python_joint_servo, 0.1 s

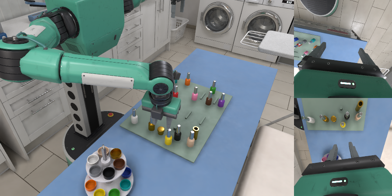R joints 107 51 -112 87 -68 78 -68, 642 -326 191, -3 21 -98, 99 15 0, 38. L joints 107 91 -78 133 110 -111 45, 338 422 310, 1 0 -100, 0 100 0, 110. Torso joints 612. Base. Camera 881 -823 721, -41 68 -61, 85 52 1
right.servo_j([1.864, 0.896, -1.947, 1.512, -1.182, 1.355, -1.189])
right.gripper.move(0.038)
left.servo_j([1.868, 1.595, -1.360, 2.318, 1.916, -1.936, 0.785])
left.gripper.move(0.110)
torso.move(0.612)
base.move(0.000, 0.000, 0.000)

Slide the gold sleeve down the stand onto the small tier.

right.servo_j([1.820, 0.764, -1.947, 1.466, -1.234, 1.325, -1.162])
left.servo_j([1.868, 1.596, -1.360, 2.317, 1.917, -1.936, 0.784])
